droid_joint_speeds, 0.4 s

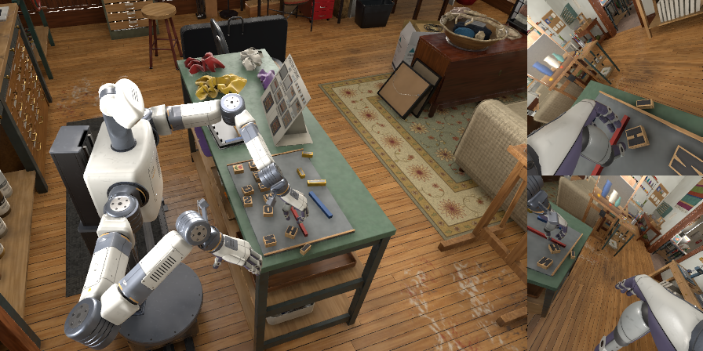R joints 89 94 -59 129 -92 84 -144, 402 -381 270, 0 0 -100, 100 0 0, 96, tips 15 -12 123, 21 106 124, 4 106 125, -13 107 122, -28 104 102. L joints 98 7 -108 80 -113 59 -110, 623 -72 85, -3 1 -100, -97 24 3, 25, tips 15 -27 124, 23 -67 125, 6 -67 125, -10 -40 66, -21 -39 60. Torso joints 660. Base. Camera 403 -1016 1249, 7 71 -70, 100 -7 3

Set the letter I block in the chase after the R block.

[-0.01, 0.00, 0.01, 0.00, 0.00, 0.00, 0.00, 0.00, 0.000, 0.000, 0.000, 0.000, 0.000, 0.000, 0.000, 0.000, 0.000, 0.000, 0.000, 0.000, 0.000, 0.000, 0.000, -0.36, -0.47, 0.34, -0.99, 0.61, -0.43, -1.92, 0.74, 0.000, 0.000, 0.000, 0.000, 0.000, 0.000, 0.000, 0.000, 0.000, 0.000, 0.000, 0.000, 0.000, 0.000, 0.000, 0.002, 0.000, 0.000, 0.000]
